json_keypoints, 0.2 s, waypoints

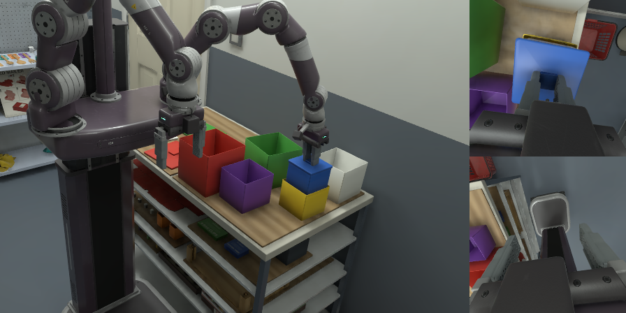R 350 -20 1138, 0 0 -100, 0 -100 0, 94. L 358 507 984, 1 16 -99, 100 -7 0, 25. Base. Camera 1075 -558 1619, -63 63 -46, 67 74 9
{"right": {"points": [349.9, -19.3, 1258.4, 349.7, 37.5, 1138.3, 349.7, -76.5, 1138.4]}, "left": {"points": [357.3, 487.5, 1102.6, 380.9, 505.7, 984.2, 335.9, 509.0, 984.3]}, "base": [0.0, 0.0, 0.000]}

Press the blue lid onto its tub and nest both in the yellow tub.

{"right": {"points": [350.1, -19.0, 1258.2, 350.0, 37.8, 1138.1, 350.0, -76.2, 1138.3]}, "left": {"points": [357.2, 487.7, 1081.3, 368.2, 506.8, 962.9, 348.3, 508.2, 963.0]}, "base": [0.1, 0.0, 0.000]}
